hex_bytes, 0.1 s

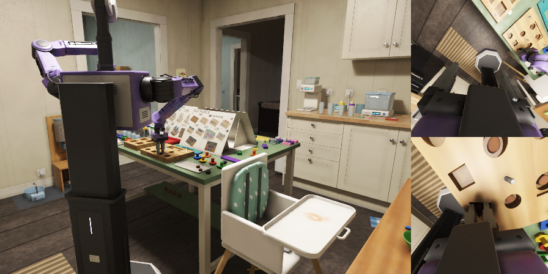R -283 457 1579, 0 100 0, 88 0 47, 19. L -601 44 1645, 0 100 0, 98 0 -18, 94. Base. Camera 504, 0 22 97, 100 0 0

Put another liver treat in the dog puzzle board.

800800800800800800D2F800800800800800800000800800800
